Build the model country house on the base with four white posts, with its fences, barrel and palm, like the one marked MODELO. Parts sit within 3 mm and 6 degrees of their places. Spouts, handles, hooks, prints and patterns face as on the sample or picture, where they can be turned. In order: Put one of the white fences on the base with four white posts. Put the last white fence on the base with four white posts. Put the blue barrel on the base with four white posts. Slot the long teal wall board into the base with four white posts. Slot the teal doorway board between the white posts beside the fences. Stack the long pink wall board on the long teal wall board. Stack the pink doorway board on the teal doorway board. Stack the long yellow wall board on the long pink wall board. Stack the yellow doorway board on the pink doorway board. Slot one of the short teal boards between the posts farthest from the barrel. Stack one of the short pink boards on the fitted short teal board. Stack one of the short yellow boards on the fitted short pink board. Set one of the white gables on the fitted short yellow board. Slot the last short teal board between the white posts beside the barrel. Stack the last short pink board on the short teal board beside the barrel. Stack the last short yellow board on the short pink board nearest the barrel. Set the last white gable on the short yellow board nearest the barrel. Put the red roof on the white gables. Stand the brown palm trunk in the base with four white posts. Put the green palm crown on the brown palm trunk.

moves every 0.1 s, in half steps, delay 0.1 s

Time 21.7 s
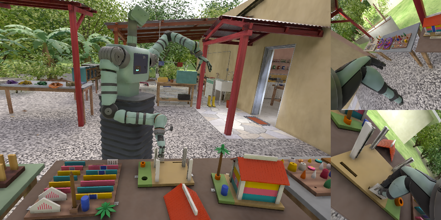C516 R501626465501600500508500400002t512529605i518542605m503545604e424570483 L576510596500600500408500538081t513510603i518411604m503410605e503444653

R496500497500516496500
R498504496500510496500
R499508498499504498500
R498510501
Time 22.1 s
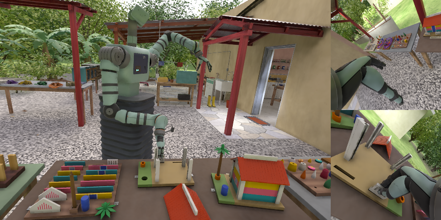C516 R501627464503600499499499400002t513530604i518543606m503545604e426570486 L576510596500600500408500538081t513510603i518411604m503410605e503444653

R498510501
hold
hold
hold
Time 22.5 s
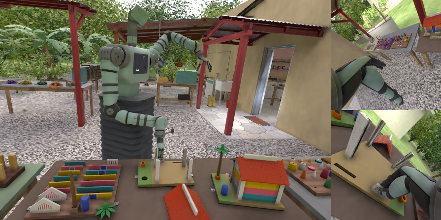C516 R501629464503600499499499400002t513530604i518543606m503546604e426570486 L576510596500600500408500538081t513510603i518411604m503410605e503444653

R497502499
R497506499t502511497i499497499m500498499
Rt501504499i500499500m500499500
Rt500499500i500501500m500501500
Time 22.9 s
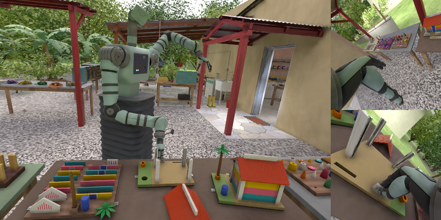C516 R501630464503600499499499400003t512529605i518543606m503546605e426570486 L576510596500600500408500538081t513510603i518411604m503410605e503444653

Rt500499500m500501500
Rt500498500i500502501m500502500
Rt501498500i500503501m500503500
Rt501495499i500509500m500506500
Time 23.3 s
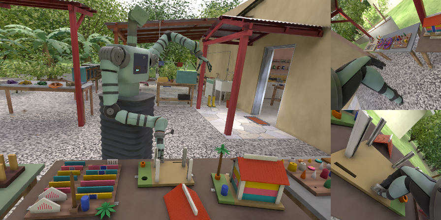C516 R501630464503600499499499400006t512527605i518544606m503547605e426570486 L576510596500600500408500538081t513510603i518411604m503410605e503444653

Ri500514500m500506500
Rt500498500i500512500
Rt500501500i500505499
R497484499i500499499
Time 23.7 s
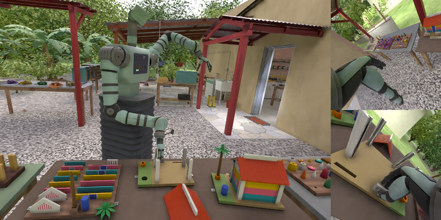C516 R501630464503600499499499400019t513523604i518557606m503554605e426570486 L576510596500600500408500538081t513510603i518411604m503410605e503444653

R497458499e492498497
R497432499500498500500e490498487
R493410499e487498491
R485396496501496502500e486500493
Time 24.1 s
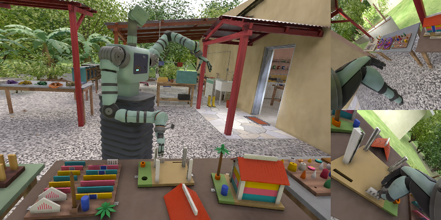C516 R500616464503600499500499400017t513524604i518555605m503554605e424570484 L576510596500600500408500538081t513510603i518411604m503410605e503444653

R476394496e483500501
R460404495499496503500e475502512
R441424492499494503500
R422454490501494502500
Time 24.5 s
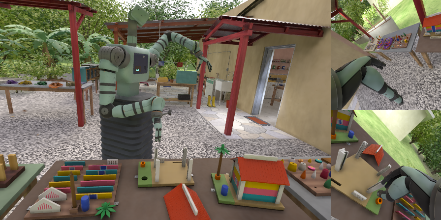C516 R492596463502600500504500400017t513524604i518555605m503554605e417570486 L576510596500600500408500538081t513510603i518411604m503410605e503444653

R405494487501494502500
R398524486
R398538486499496503500
R399544488
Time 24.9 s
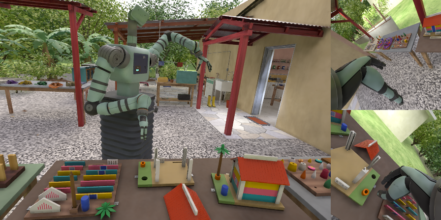C516 R471599460502600500508500400017t513524604i518555605m503554605e394564482 L576510596500600500408500538081t513510603i518411604m503410605e503444653

R402548489501498502500e401438463
R404546488501496502500e412430460
R404546488501496502500e423428463
R405548487501496502500
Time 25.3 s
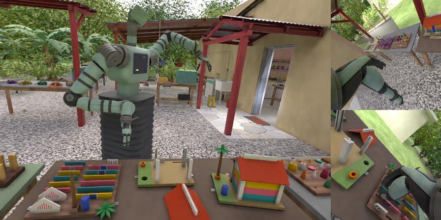C516 R452609458501600500510500400017t513524604i518555605m503554605e378553476 L576510596500600500408500538081t513510603i518411604m503410605e503444653

R408552488
R425552491500498500500
R454548495e490482489
R479536497
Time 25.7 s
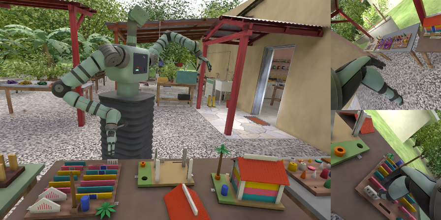C516 R434621456500600500512500401017t513524604i518555605m503554605e367541471 L575510596500600500408500538081t513510603i518411604m503410605e503444653

R495518498
hold
hold
R500496500
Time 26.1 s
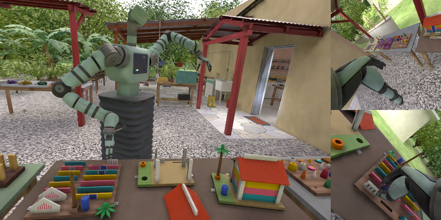C516 R433625456500600500512500401017t513524604i518555605m503554605e367541470 L576510596500600500408500538081t513510603i518411604m503410605e503444653

hold
R500498500
R500510500
R500522500t500501500i500498500m500499500
R500524500t500504500i500495500m500496500
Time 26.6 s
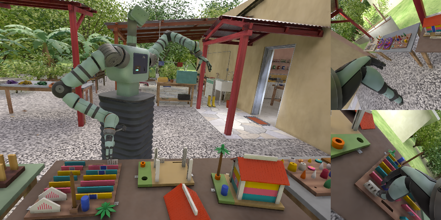C516 R433627456500600500512500401017t513524604i518555605m503554605e368541471 L575510596500600500408500538081t513510603i518411604m503410605e503444653

R502522499
R502514499t500504500i500495500m500496500
R500506500t500504500i500495500m500496500
Ri500495500m500496500
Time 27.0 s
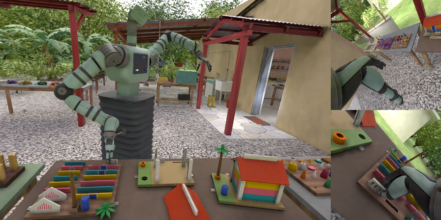C516 R433631456500600500512500401007t513529604i518548606m503549605e370544471 L576510596500600500408500538081t513510603i518411604m503410605e503444653

Rt500504500i500494500m500496500
Rt500499500i500497500m500496500
Rt500501500m501500500
R500496500t500506498i499496498m501500499
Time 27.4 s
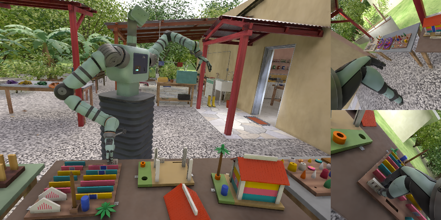C516 R433631456500600500512500401004t513529605i518545606m503546605e370544471 L575510596500600500408500538081t513510603i518411604m503410605e503444653

R500492500t501512496i499494497m500499499
R500478500t501513496i499493497m500497499
R504460500t501511496m500497499e489484492
R523448502i499492497e497492493
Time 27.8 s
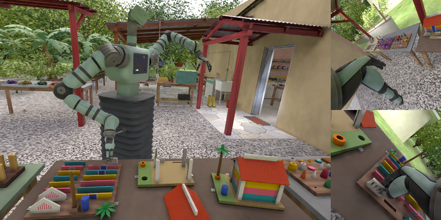C516 R433628456500600500512500401002t513531604i518545606m503546605e369543472 L576510596500600500408500538081t513510603i518411604m503410605e503444653

R545444505e507510501
R562440508m500496498e519526508
R576436511e534540515
R585440511e547552520
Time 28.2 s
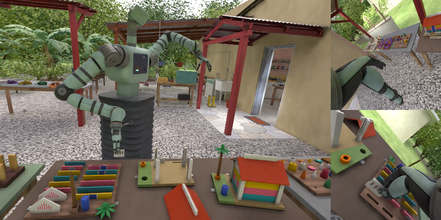C516 R446613458500600500512500401002t513531604i517545606m503546605e372547472 L575510596500600500408500538081t513510603i518411604m503410605e503444653

R587446510e562560524
R591458510e575564527
R596468512e590562526
R599476513e598556524
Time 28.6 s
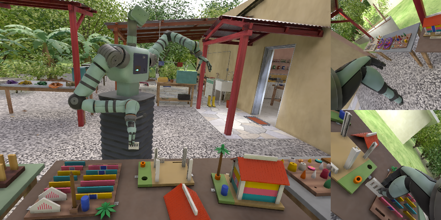C516 R467604460500600500512500401002t513531604i517545606m503546605e389561478 L576510596500600500408500538081t513510603i518411604m503410605e503444653

R599482513502498499500e603546522
R599490513e603536517
R599496513500500500500e603524513
R599502513e604514509
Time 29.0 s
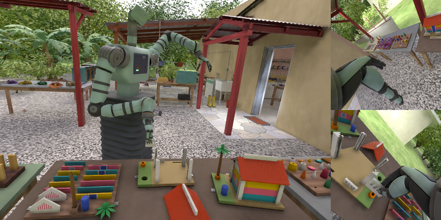C516 R489602463499600501512501401002t513531604i517545606m503546605e412569482 L576510596500600500408500538081t513510603i518411604m503410605e503444653

R599508513e599506504
R596518512e593500500
R592526512e589492496
R578538510
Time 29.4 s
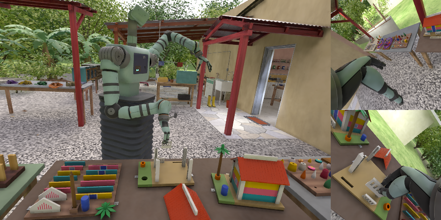C516 R511607466499600500512501401002t513531604i517545606m503546605e434569483 L576510596500600500408500538081t513510603i518411604m503410605e503444653

R561548507
R541554503
R527558501
R513556500
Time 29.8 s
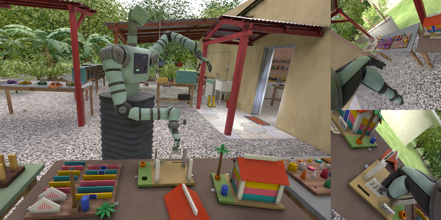C516 R522619468499600500512500401002t513531604i517545606m503546605e445566482 L576510596500600500408500538081t513510603i518411604m503410605e502444653

R502548499
R497526499e506496488
R496506497e502498490
hold
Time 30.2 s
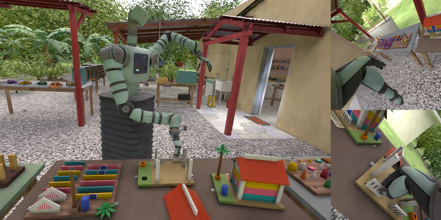C516 R523625468500600500512500401002t513531604i517545606m503546605e447566481 L576510596500600500408500538081t513510603i518411604m503410605e502444653

R497498499
hold
R499500498496500497500t500510497
R500504500490502494500
R497506499491502495500
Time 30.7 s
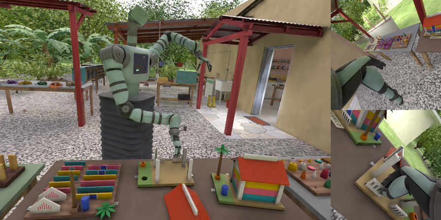C516 R523626468501600499512499401002t513531604i517545606m503546605e447566481 L576510596500600500408500538081t513510603i518411604m503410605e502444654

R497506499
R497508499
R499510498
R499506498
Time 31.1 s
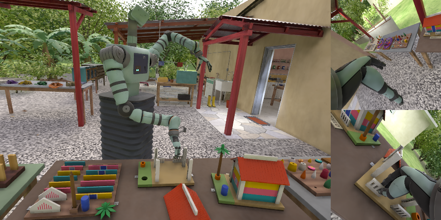C516 R523628467502600496511495401002t512531604i517545605m503546605e447566481 L576510596500600500408500538081t513510603i518411604m503410605e502444653

hold
hold
R498488501
R498476501
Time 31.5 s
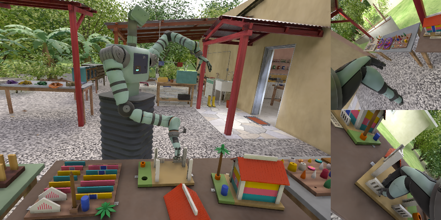C516 R523629467503600496511495401002t512531604i517545605m503546605e448565481 L576510596500600500408500538081t513510603i518411604m503410605e502444653

R497480499
hold
hold
hold
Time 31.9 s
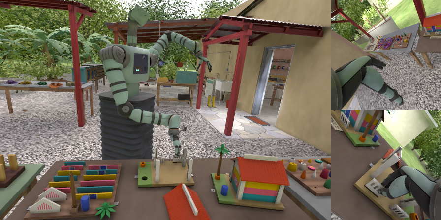C516 R523626467503600496511495401002t512531604i517545605m503546605e447566482 L576510596500600500408500538081t513510603i518411604m503410605e502444653

R499500498501504502500
R501502497502508504500
R499506498
R497512499
